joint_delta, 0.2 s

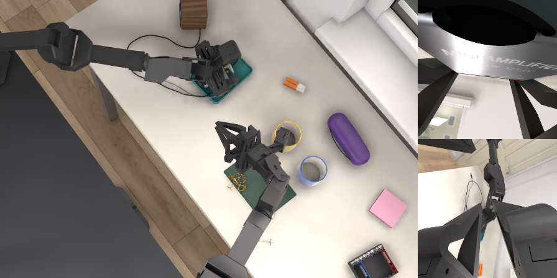R joints 20 20 94 81 69 -6, 453 -125 1047, -6 96 -28, 20 28 94, 16. L joints 45 64 31 -29 49 41, 623 19 875, 69 -16 -71, 25 97 3, 66. Camera 116 -376 2449, 20 17 -96, 79 -61 6

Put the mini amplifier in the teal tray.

L498511465513518480500
